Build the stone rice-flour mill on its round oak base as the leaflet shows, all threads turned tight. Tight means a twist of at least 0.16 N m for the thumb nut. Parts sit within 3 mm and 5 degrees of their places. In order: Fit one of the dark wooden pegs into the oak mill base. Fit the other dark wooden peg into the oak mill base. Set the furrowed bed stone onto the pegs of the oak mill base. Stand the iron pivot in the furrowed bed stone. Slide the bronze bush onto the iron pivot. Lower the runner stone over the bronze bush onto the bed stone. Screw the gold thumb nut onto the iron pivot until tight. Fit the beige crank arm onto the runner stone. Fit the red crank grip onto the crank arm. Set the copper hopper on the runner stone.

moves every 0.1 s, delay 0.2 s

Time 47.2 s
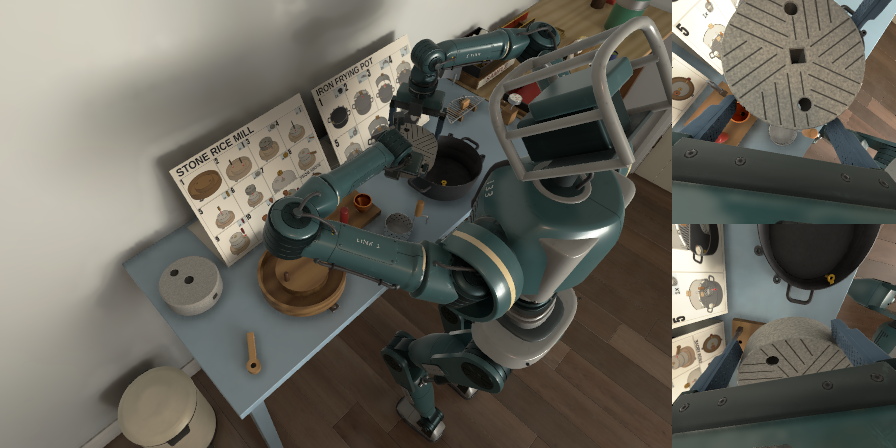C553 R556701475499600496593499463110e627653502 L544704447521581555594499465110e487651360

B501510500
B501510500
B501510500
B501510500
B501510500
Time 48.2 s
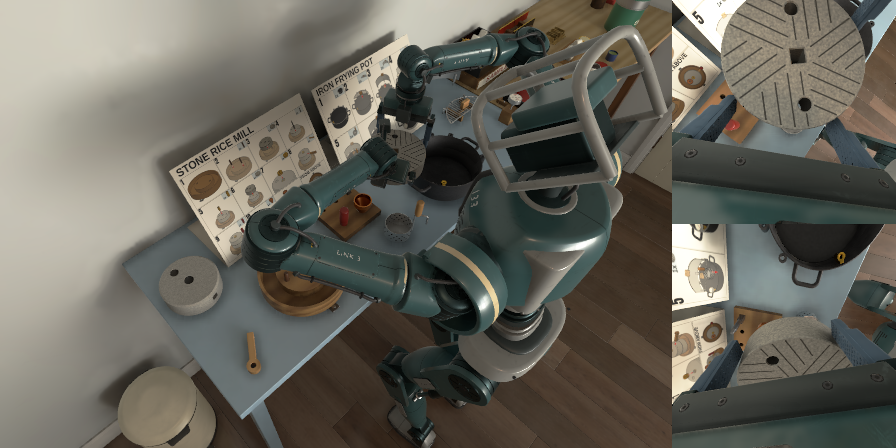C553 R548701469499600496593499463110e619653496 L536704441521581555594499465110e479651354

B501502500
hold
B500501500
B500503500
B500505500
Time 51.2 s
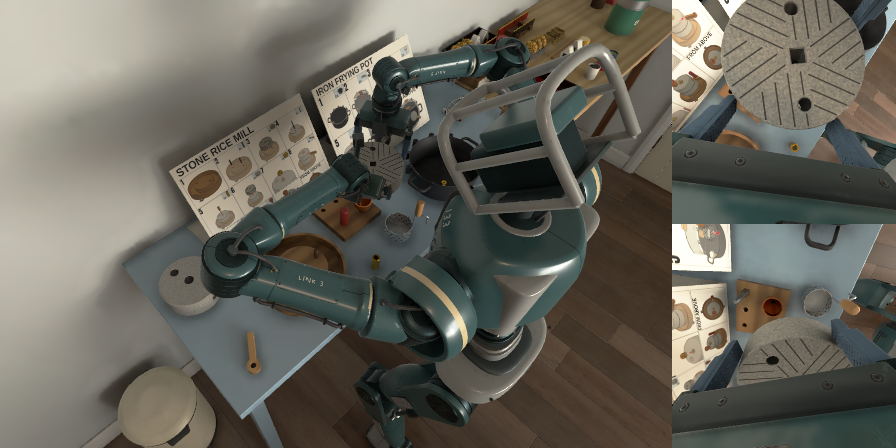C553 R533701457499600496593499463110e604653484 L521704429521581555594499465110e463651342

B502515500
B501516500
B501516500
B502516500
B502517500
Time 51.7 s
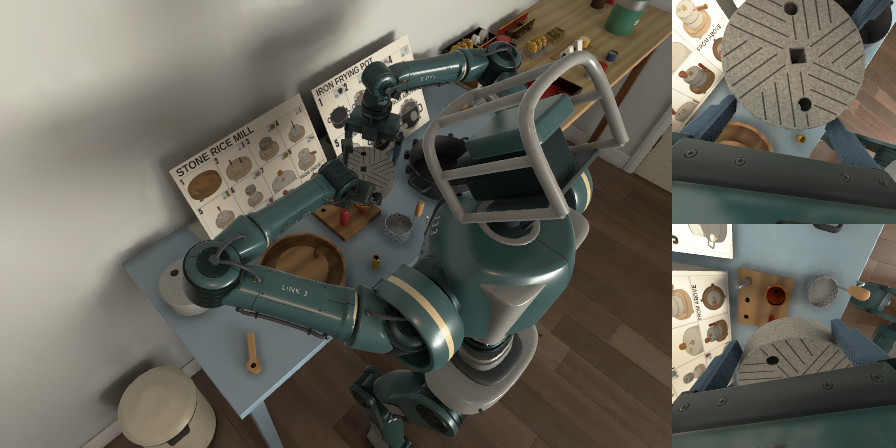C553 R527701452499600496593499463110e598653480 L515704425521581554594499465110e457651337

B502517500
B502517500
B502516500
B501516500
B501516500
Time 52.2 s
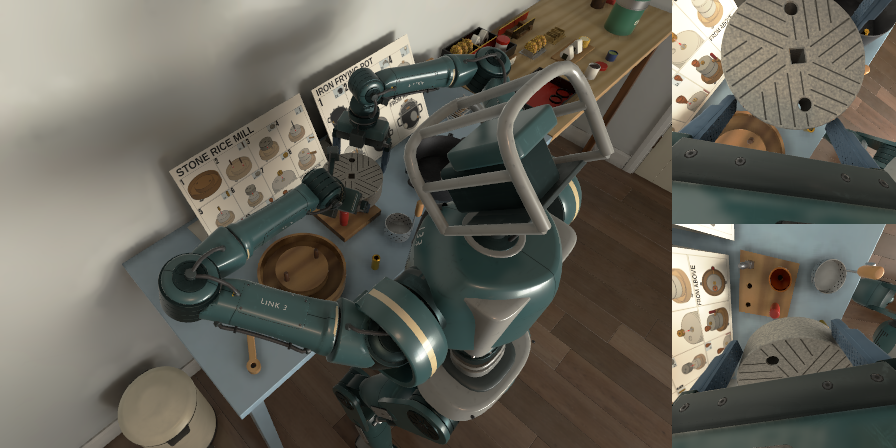C553 R519701447499600496593499463110e591653474 L508704419521581555594499465110e450651331

B502515500
B502514500
B501513500
B501512500
B501510500
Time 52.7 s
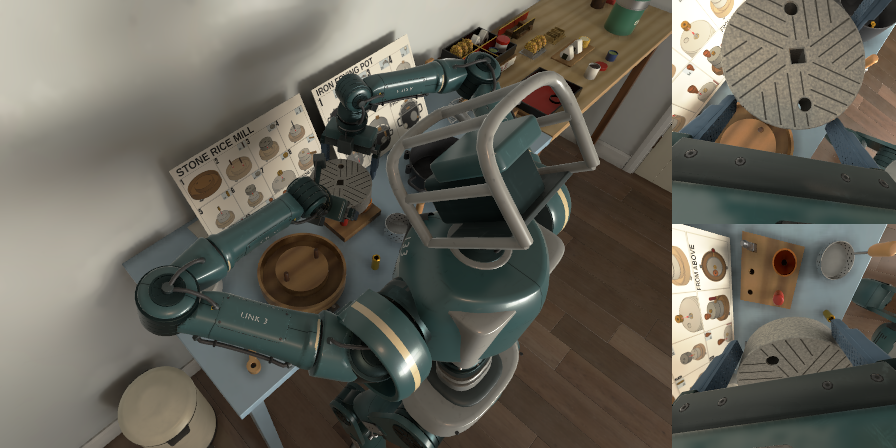C553 R513701441499600496593499463110e584653469 L501704414521581555594499465110e444651326

B501508500
B501507500
B501506500
B500504500
B500503500
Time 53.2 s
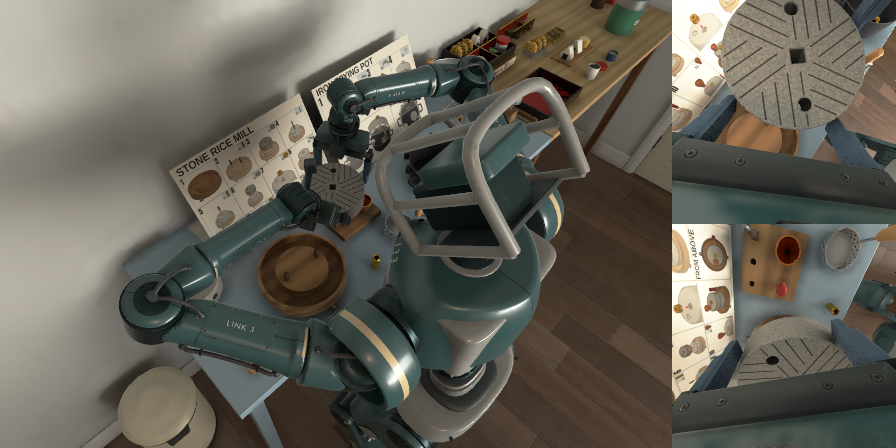C553 R509701438499600496593499463110e580653465 L497704411521581555594499465110e439651323

hold
hold
hold
hold
R494502479495505503500 L498498505507507498500
R492510472496511503500 L491506500506513498500
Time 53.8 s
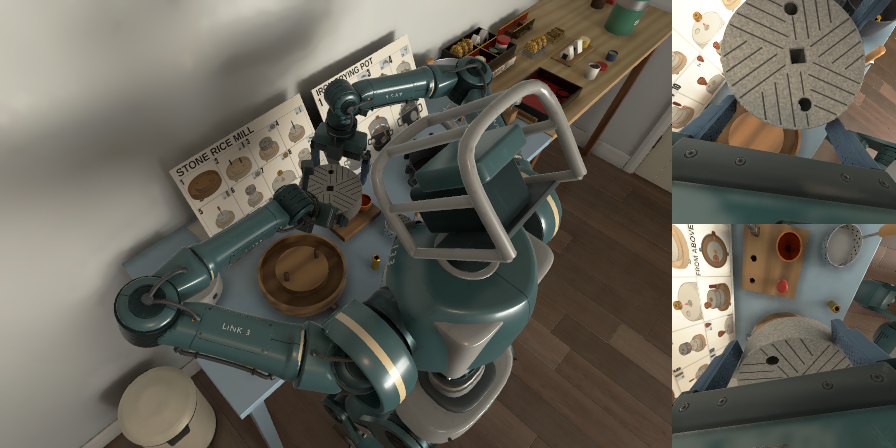C553 R507701437499600496593499463110e579653465 L496704410521581555594499465110e438651322

R489516467496515503500 L487512497506517498500
R488517465496517503500 L486513496506518498500
R488517465496517504500 L488514496505519497500
R488517465496517505500 L489514496505519497500
R486517464496517505500 L490516495505519497500
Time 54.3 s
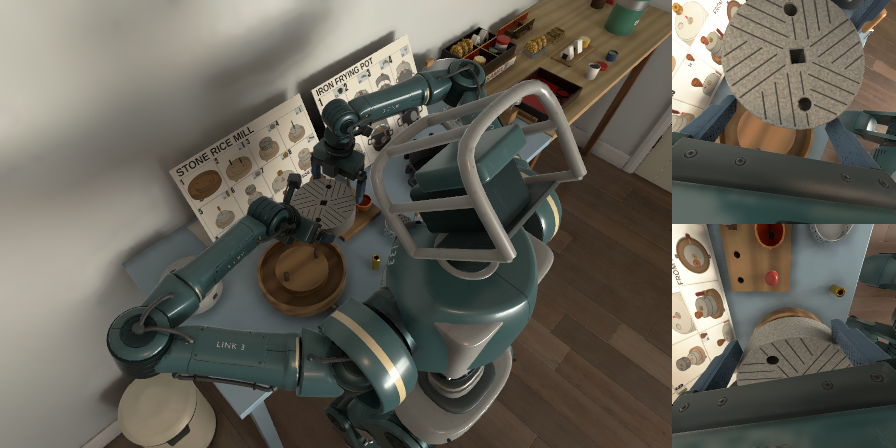C553 R506709429499600497582499443110e575655464 L489712405533581549584499445110e435661313

R485517464496517505500 L491516495504519497500
R484517465497518505500 L492516495504519497500
R484516467497517506500 L494516495504519496500
R484513469497515506500 L497515496503517496500
R485510473498512505500 L500512497502514496500
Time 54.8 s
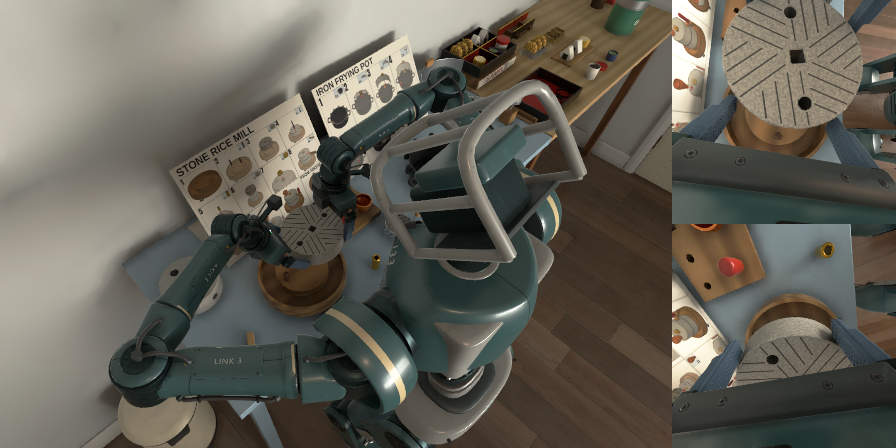C553 R503722416497600498557500418110e565658461 L478724398548580535559500419110e435672307

R486502482498507506500 L505504500502509496500
R489496490
hold
hold
hold
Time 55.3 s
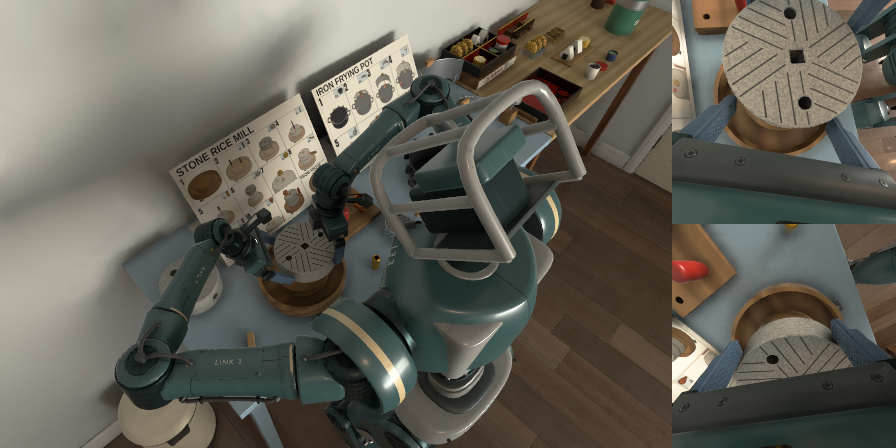C553 R501729407497600498539500408110e557660458 L473731395555580525541500409110e435676308

R483496494 L506497504502500497500
R479500494498498506500 L501501504
R480503494e493500496 L503504504502500497500
R485503494498498506500e496501498 L508505504
R489499494 L511501504
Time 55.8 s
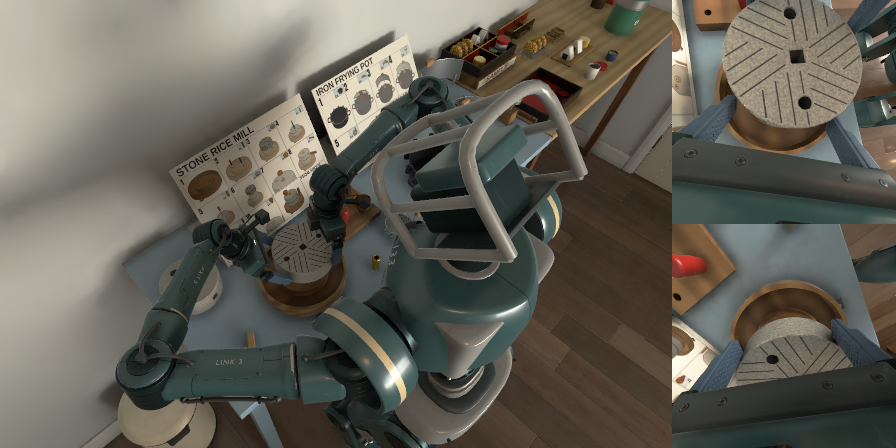C553 R499731407496600498540500408110e556661457 L471732395554580525542500409110e435677308

hold
hold
hold
R489494494 L513497505
R488497493 L515500506
R488499493 L515501506
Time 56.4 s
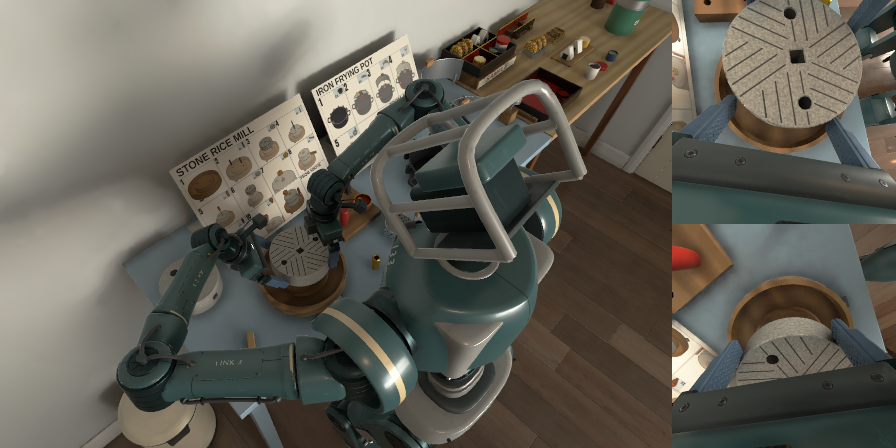C553 R497734407496600498540500409110e555662457 L470736395554580525543500409110e435678308

R488499493498499506500 L515500506
L515497506
hold
hold
R488497493 L515498506
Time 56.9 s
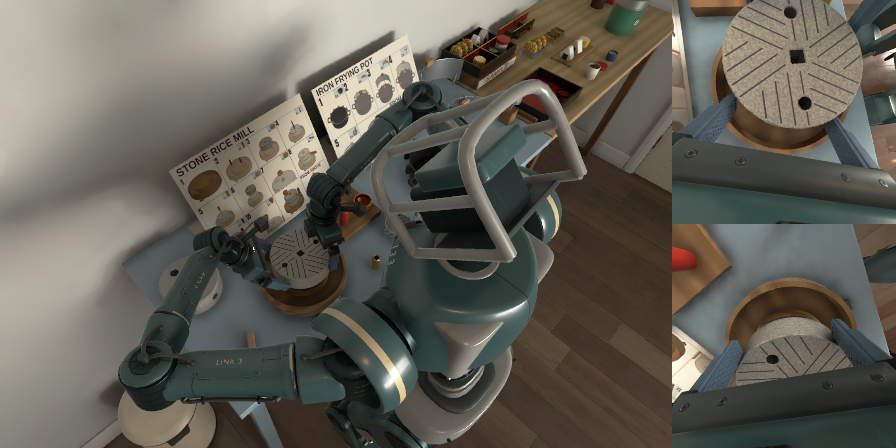C553 R497737408497600499540500408110e554664457 L470739395553581525542500409110e435679308

R488502493 L515503506
R488504493 L515505506
R487501493 L514503506e500503504
R487497493 L515499506
hold
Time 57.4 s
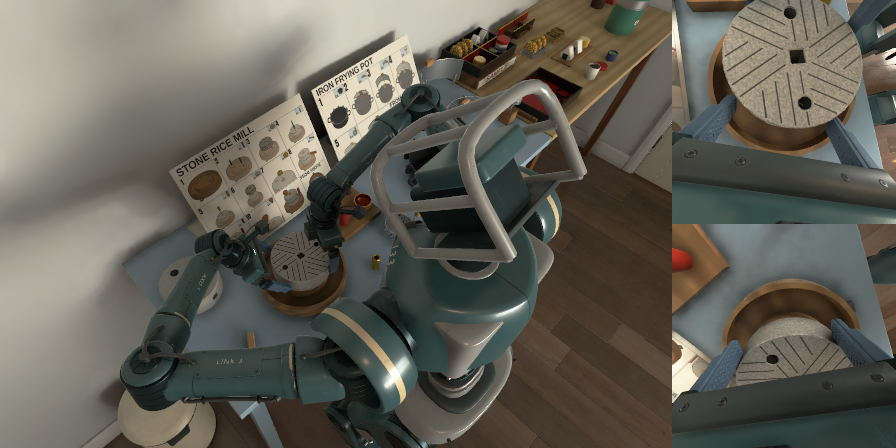C553 R497740408497600499540500408110e553666457 L470742395553581525542500409110e435680309

L515494506
hold
hold
hold
hold
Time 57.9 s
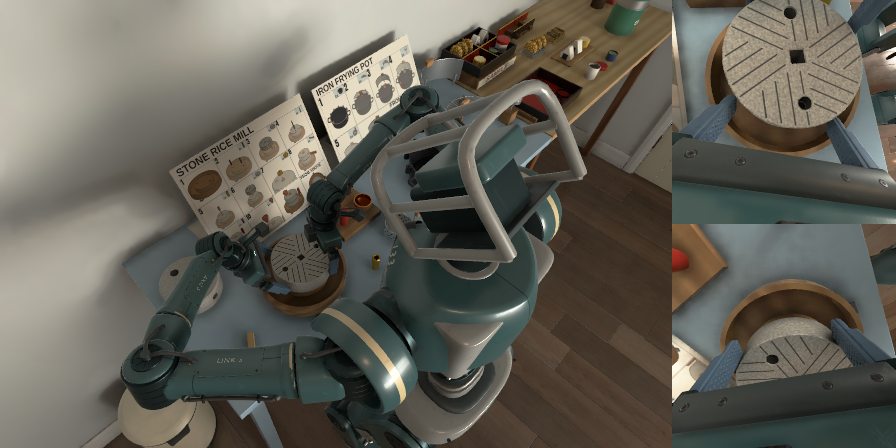C553 R497742408497600499540500408110e553666456 L470743395553581525542500409110e435680309

hold
R488492492
R488493492 L515495505
R487494492 L515496505
R487496493 L515498506
R488497493 L514499506
R493496495 L510498504
R497495497 L505497502
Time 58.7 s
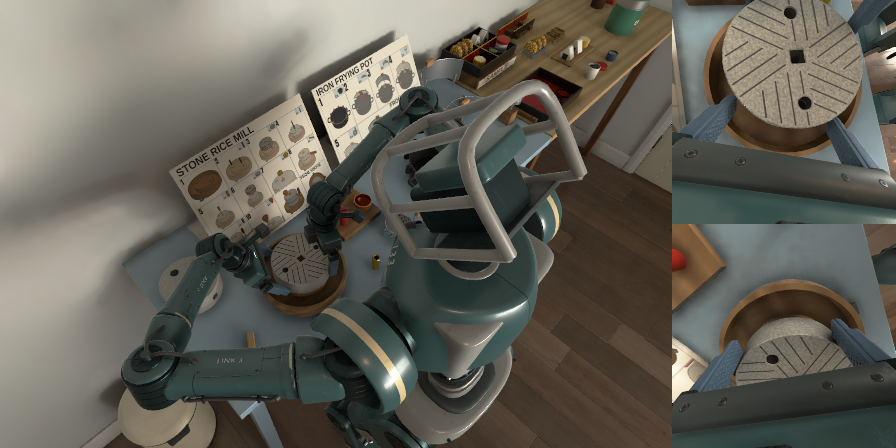C553 R497743407497600499540500408110e553667456 L470744395553581525542500409110e435681309

R502493499 L501495500502500496500
R506490501 L496492498
R508483502 L494483497
R506477504 L494477497
R506473504 L493473497
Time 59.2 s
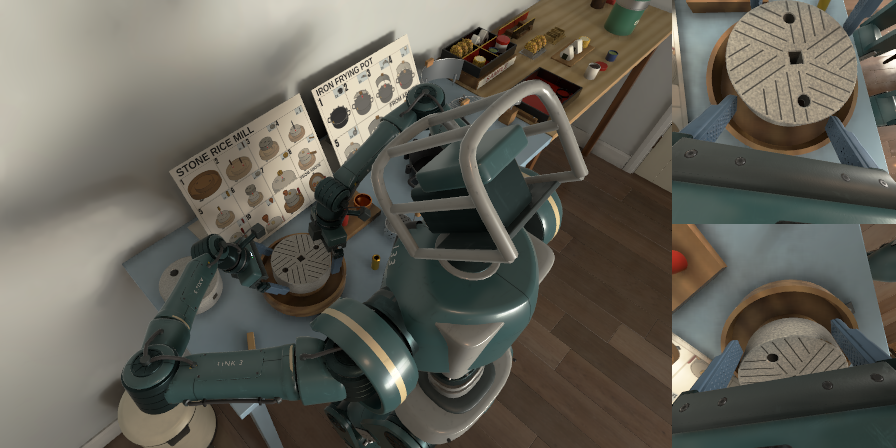C553 R499740408492600497541500409110e556666458 L469742394556578527542500409110e435681308

R507475503 L492474496
R505484502 L495484498
hold
L500500500
hold
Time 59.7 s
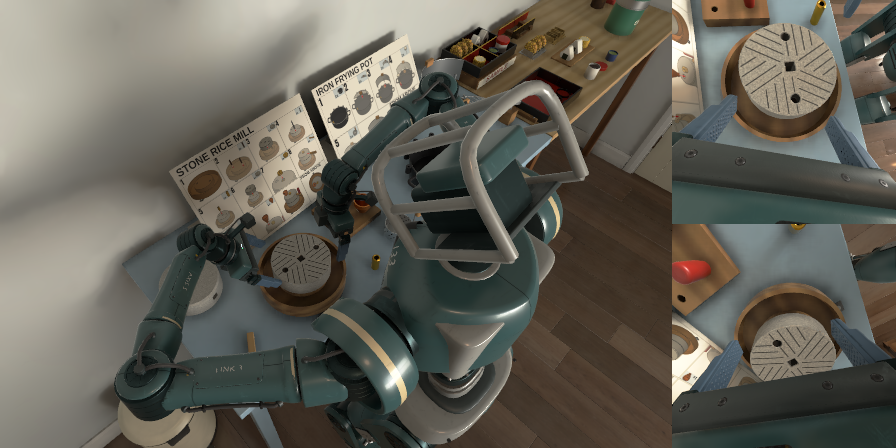C553 R502729409491600497541501409110e562660460 L466731393557578527542501409110e435677305

R500500502500501500460 L499500500
R503498514500504499460 L495500501
R506497529500509498460 L489499502
R508496541500513498460e526496509 L485499503
R509496547500514498460e529496509 L482499503
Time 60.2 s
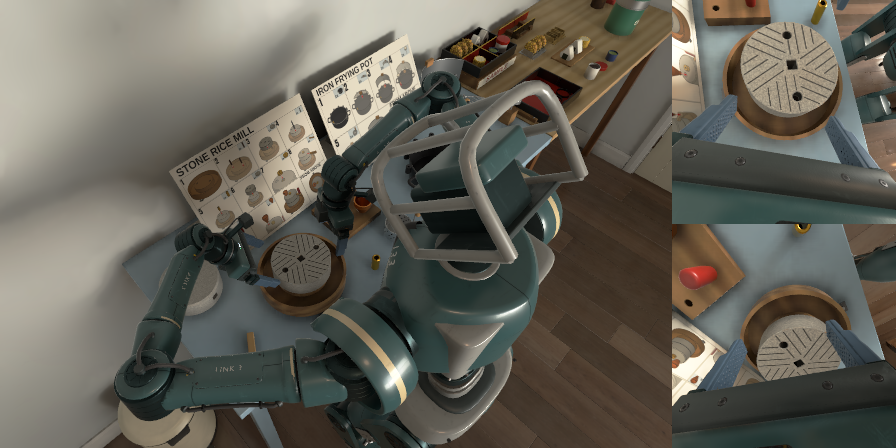C553 R503728413492600497537500407094e564660461 L464731393557578527542501409110e435677305

R509495548500515498460 L479499503
R509495549500515497466 L477499503
R510495549500515497500 L476500504
R510495548500515498500 L476500504
R510495549501515498500 L477499504e499497511
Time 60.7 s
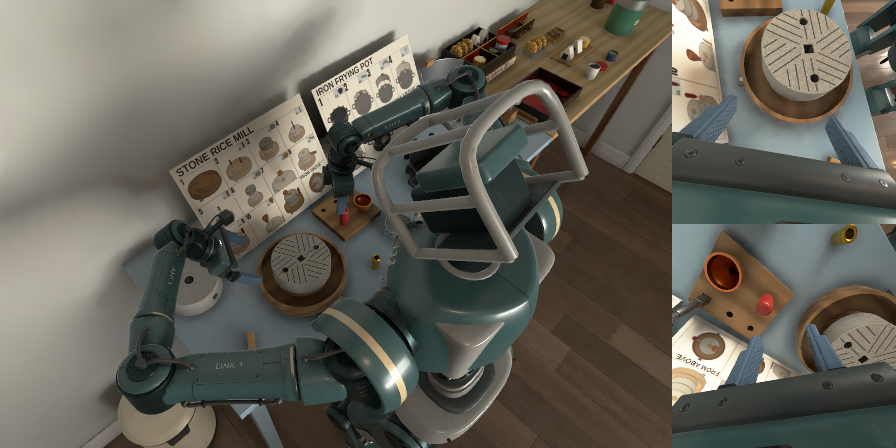C553 R507726439496600498511498401049e578659466 L453730394557578527542501409110e435678307

R509496549501515497500 L477499503
R509499546501514498500e509499501 L479499503
R508503542501513498500 L482500503
R506508530501509499500 L485500502
R504513518501505499500 L488500502
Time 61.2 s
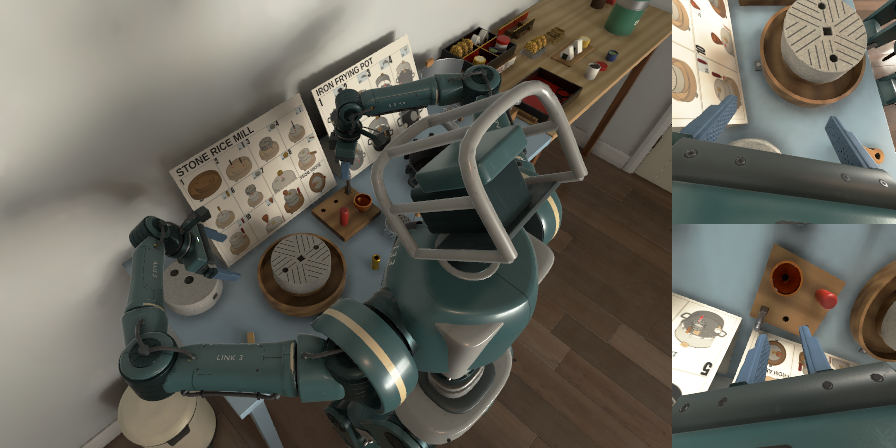C553 R513724465499600499483499402037e587660467 L441730396557578527542501409110e434677312

R501509508 L493499501
R500503502500501500500
hold
hold
R501510500501500500500
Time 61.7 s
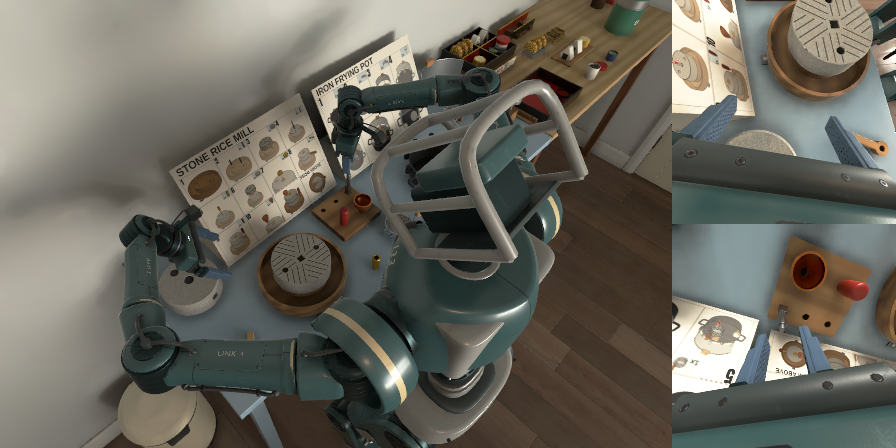C553 R514728472500600500475500403037e588662468 L436730397557578527542501409110e435677314

R502521501
R502528501
R501529501
R500528499
R500523499
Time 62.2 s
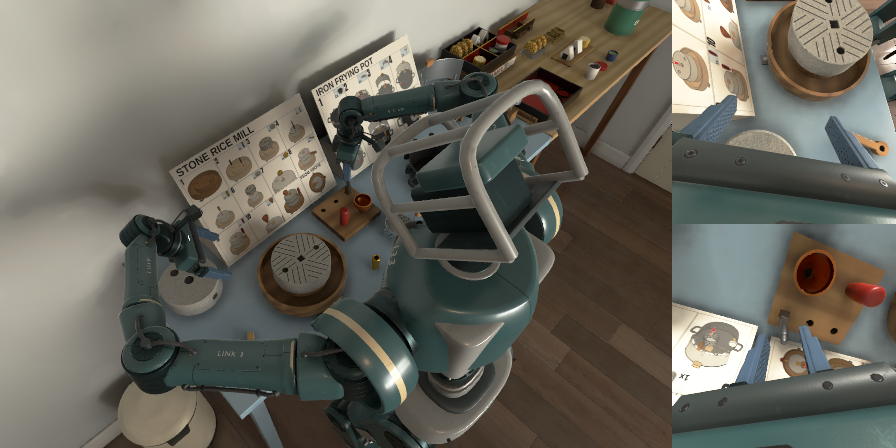C553 R514737472500600500475500403037e588665468 L436730397557578527542501409110e435677314

R501514500
hold
R500500500
hold
R500499500500500500463
hold
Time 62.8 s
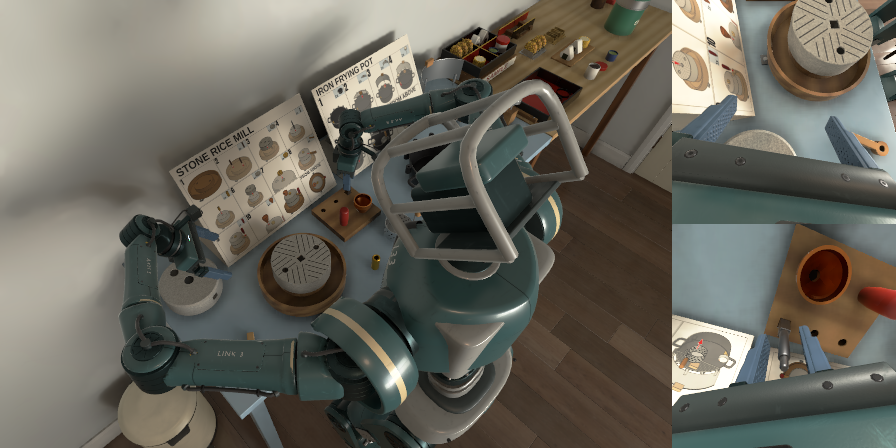C553 R515745472500600500475500403037e587670468 L436730397557578527542501409110e435677314

R500500500
hold
hold
hold
hold
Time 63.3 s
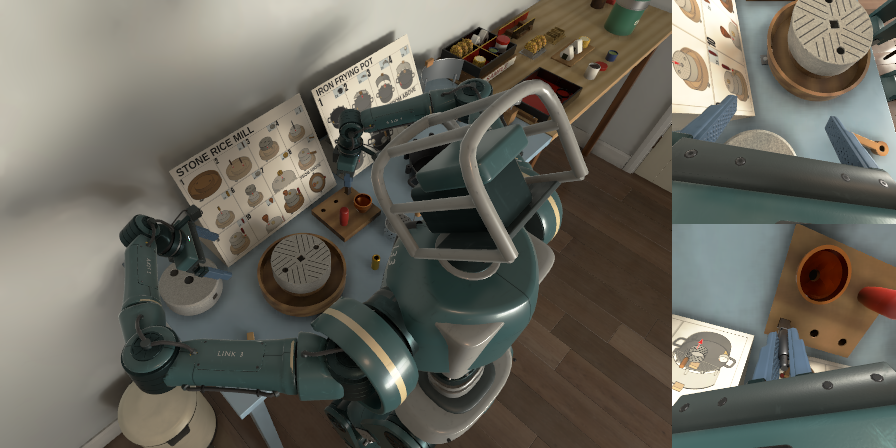C553 R515745472500600500475500403012e587670468 L436730397557578527542501409110e435677314

hold
R500487500
R499473499
R496463492e500480498 L500500500
R493459483
R489458474
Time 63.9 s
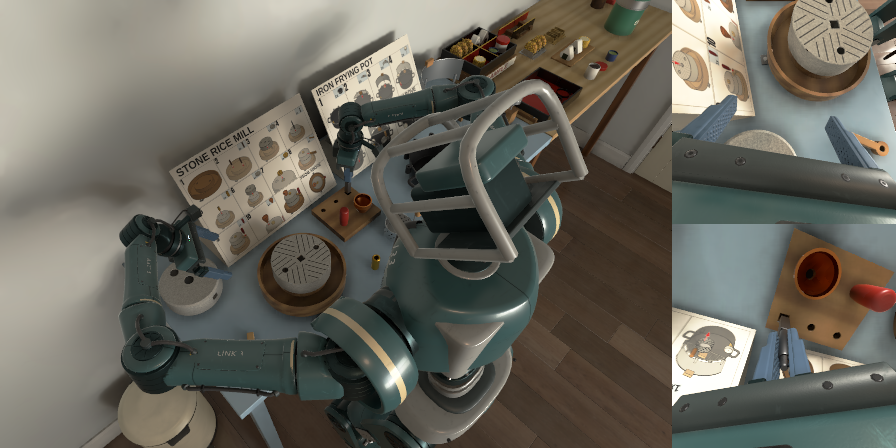C553 R514738472500600500475500403011e588668468 L436730397557578527542501409110e435677314

R486460467
R483466460
R481473456
R480482452
R479489450
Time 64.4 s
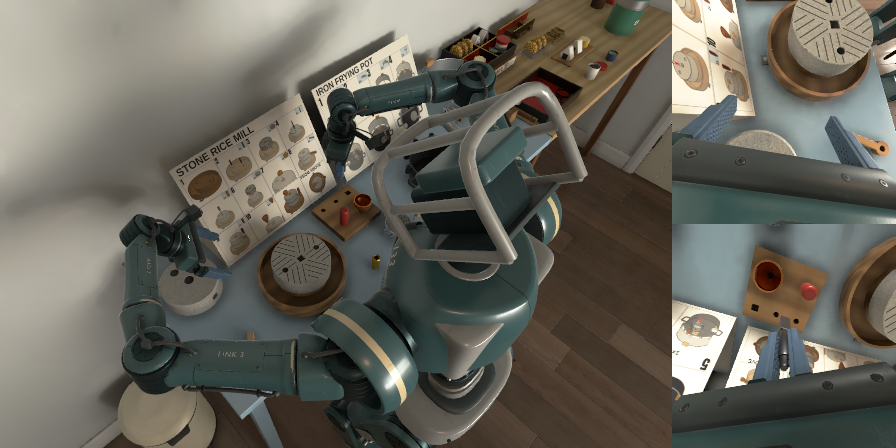C553 R507717454500600501475501403011e583657466 L436730397557578527542501409110e435678314

R479495448499501500500
R479499448e466491486
R479500449
R479500449
R479502449
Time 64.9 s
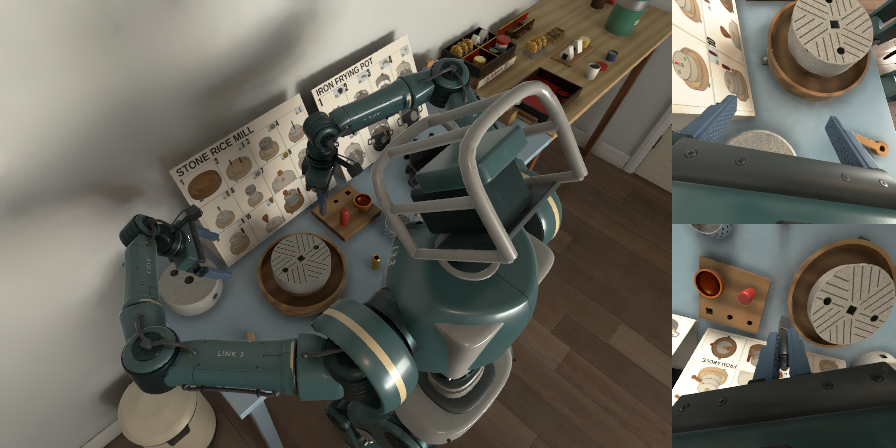C553 R496713426500600500474500403011e566651460 L436730397557578527542501409110e435677314

R480504453
R485510464
R491513477
R496509490
R499503498
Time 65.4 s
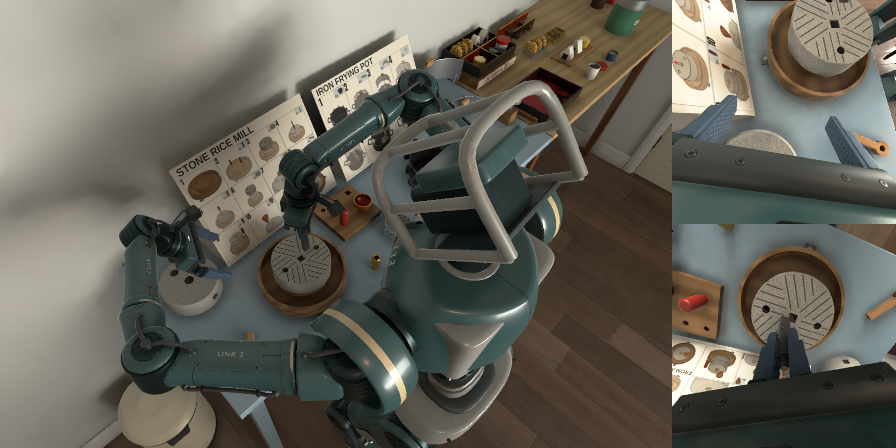C553 R487717403501600500474500403011e547651448 L436730397557578527542501409110e435677314

hold
hold
hold
R498501500
R497503500500501500500
R496504500
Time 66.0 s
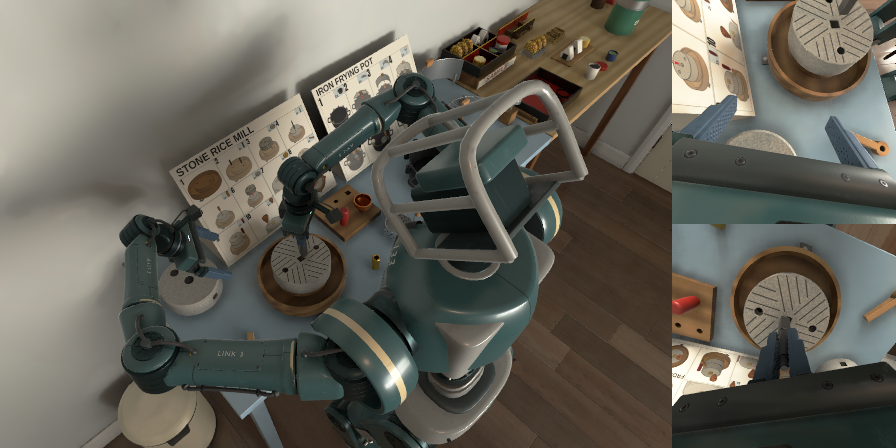C553 R486718401500600500474500403011e545652447 L436730397557578527542501409110e435677314

R496503501500501500500
R497504501
R498505500
R499505500
R500505500
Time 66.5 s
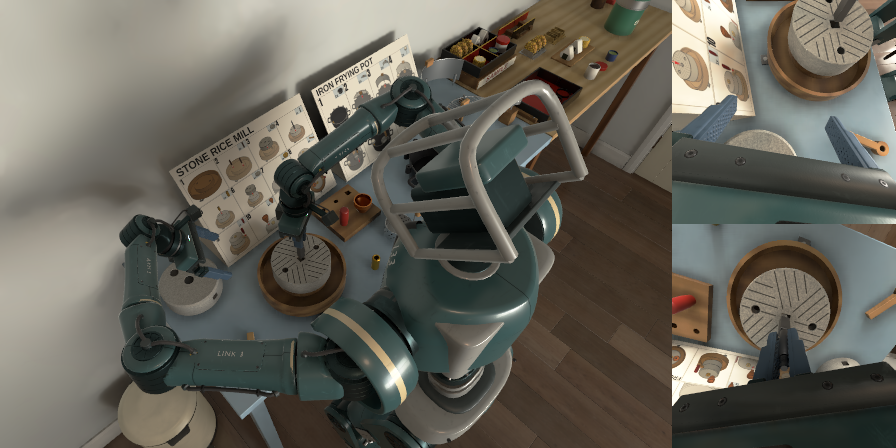C553 R484721401500600500473500404011e544653446 L436730397557578527542501409110e435677314

R500505500
R500505500
R500505500
R500505500
R500504500
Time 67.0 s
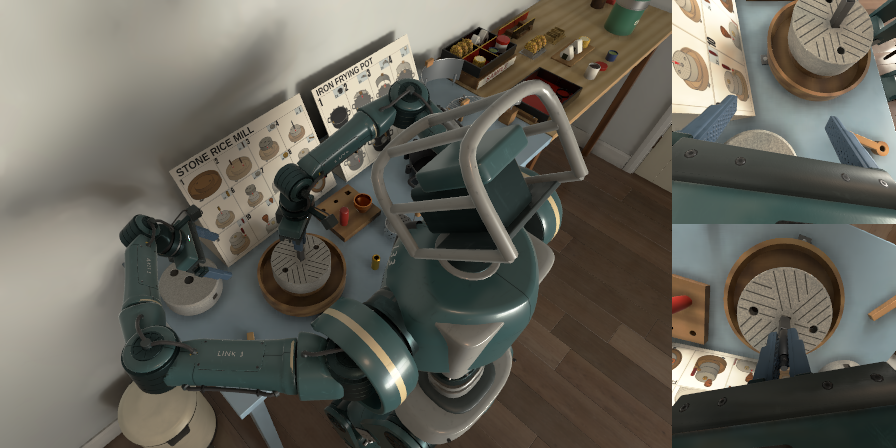C553 R484724401500600500473500404011e543655446 L436730397557578527542501409110e435677314

hold
hold
R500509500
R500518500
R500522500
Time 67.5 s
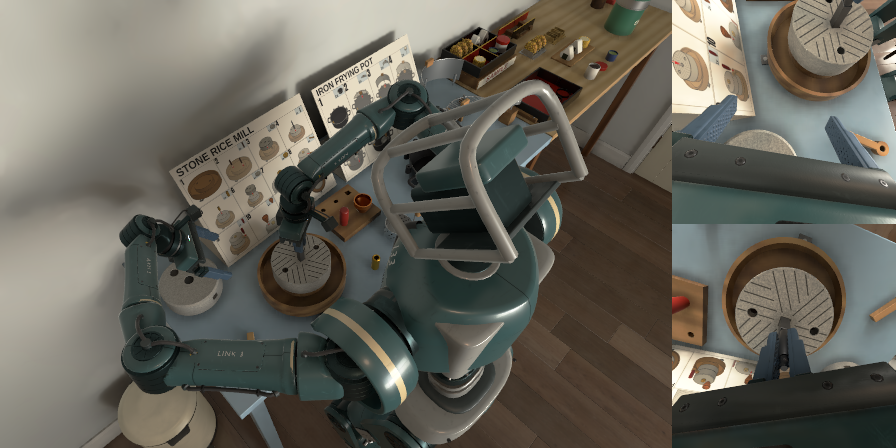C553 R484725401500600500473500404011e543656446 L436730397557578527542501409110e435677314

R500520500
R500512500
hold
hold
R500501500500500499517 L500500500500500500460
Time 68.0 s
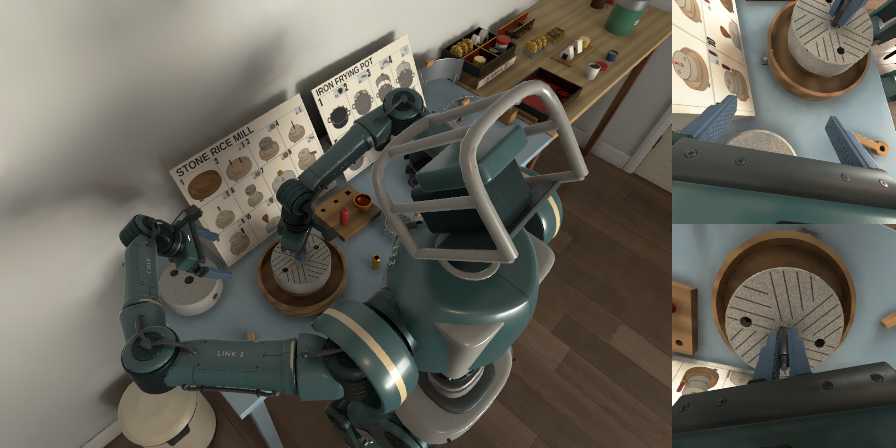C553 R484734401500600500473500404011e541661446 L436730397557578527542501409110e435677314

L500500500500500500460
L500500500500500500460
L500500500500500500460
L500500500500500500461
hold
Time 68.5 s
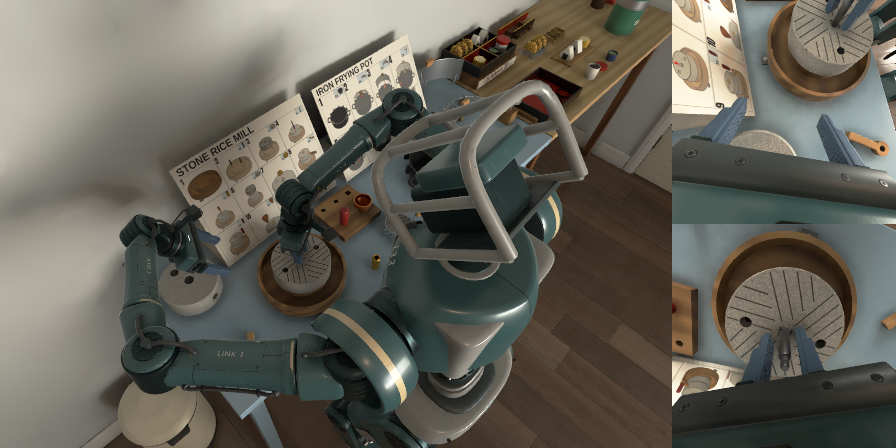C553 R484735401501600500473500404028e541661446 L436730397557578527542501409083e435677314

hold
hold
hold
hold
hold
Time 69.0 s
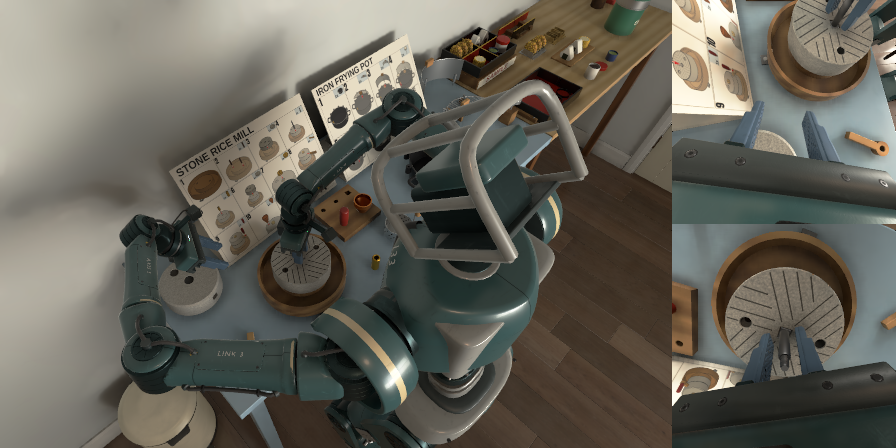C553 R484734401501600500473500404028e541661446 L436730397557578527542501409048e435677314

R500499500
R500497500
R500486500
R500474501 L502499500
R500465501 L513494502499500501500
R501462502 L526488504499500502500
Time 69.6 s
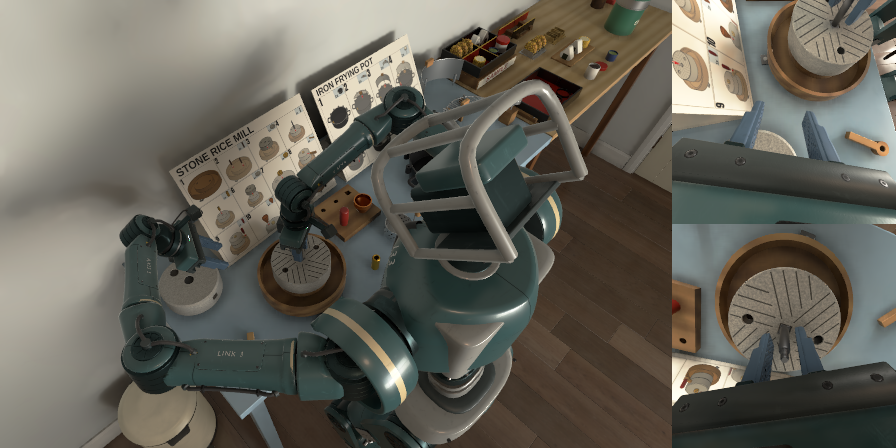C553 R484730401501600500473500404028e541659446 L436730397557578527542501409048e435677314

R503466510e511481503 L538483505499500502500
R505472521 L545479506499500502500
R508477534 L546479506498500503500
R511479545 L547479507498499503500
R513481549 L547479507499499502500
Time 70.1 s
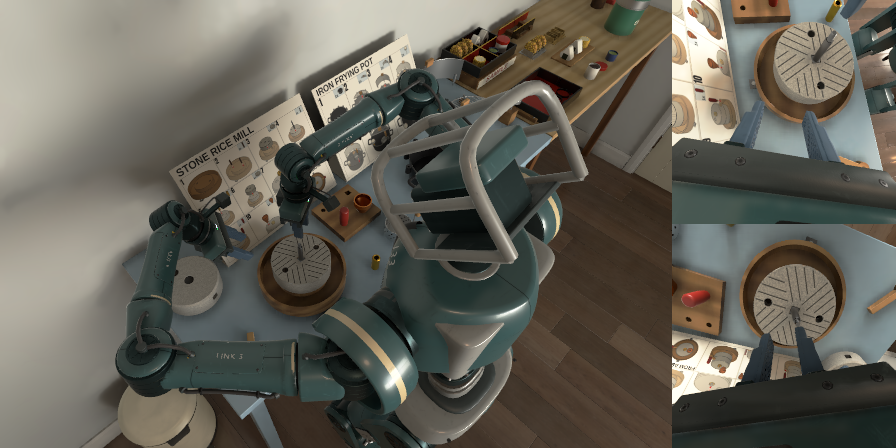C553 R486712408501600500473500404028e547650448 L454722399554580525542500409048e434674312

R513482550 L547481506499500502500
R512483550 L548486506498500504500e503482520
R512483550 L549493507497499506500
R513483550 L548503506495499508500
R513483548 L547512505494499509500
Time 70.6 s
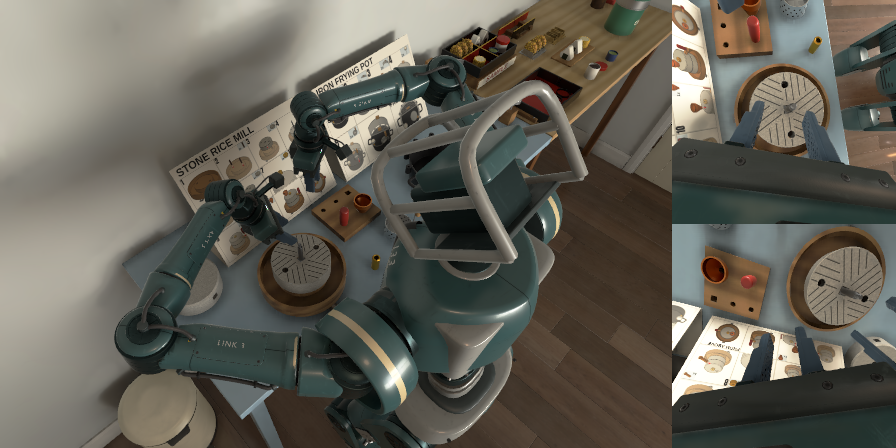C553 R492702434501600499473500404028e562648457 L480713403548585523543500410048e435666318

R511485542 L545520505494498511500
R508488534 L543526505494498512500
R504493520 L541528505494498512500e526485552
L540529504494497513500
L540528504494497513500
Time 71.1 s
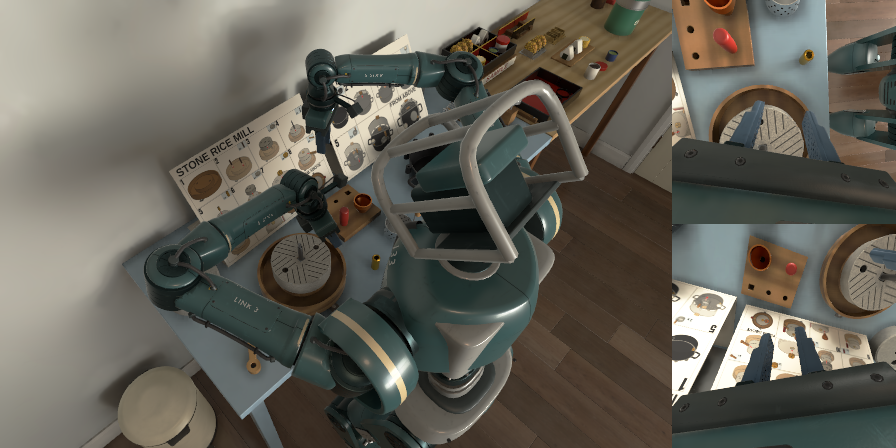C553 R498694457501600499473500404028e572648461 L505722407529595513546498411048e441658340

L540528504494498512500
L537529504495498511500
L534530503495498511500
L524527502497499508500
L514523501498499504500
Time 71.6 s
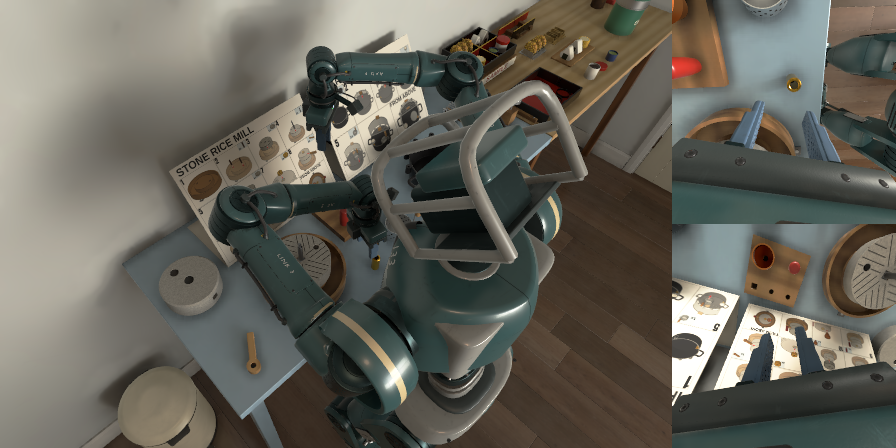C553 R498694457501600500473500404028e572648461 L526738409506600502550499414048e463655369

L506514501
R500500500 L502505500500500500500
hold
hold
L500508500
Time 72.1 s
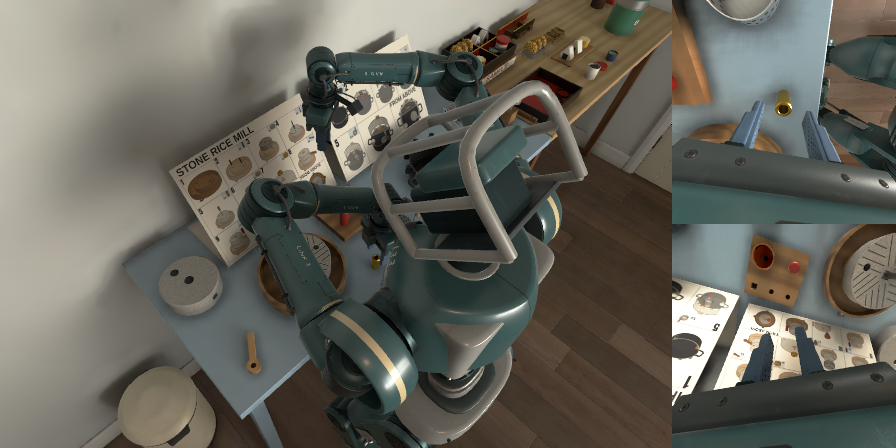C553 R498694457501600500473500404028e572648461 L532747410500600499551499414048e474659378

L500518500501501500500
L500521500
L500518500
L500510500
L500503500
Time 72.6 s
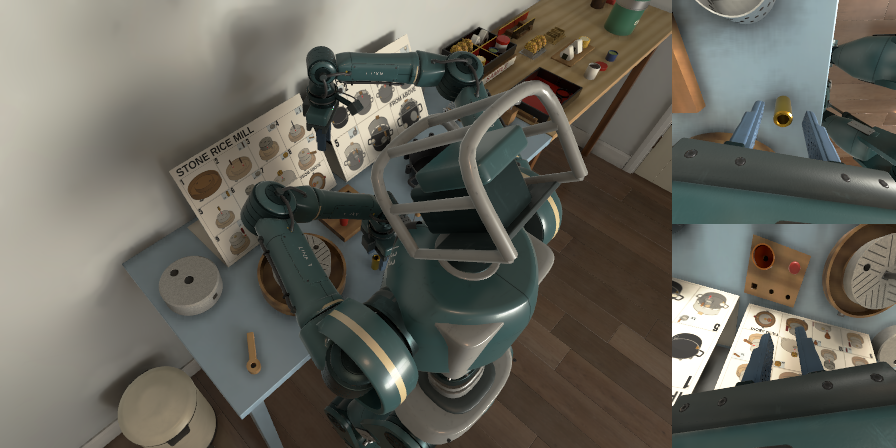C553 R498694457501600500473500404028e572648461 L532754410500600500550500414048e475662379

hold
hold
L500500500500500500460
L500500500500500500460
L500500500500500500460
L500500500500500500463
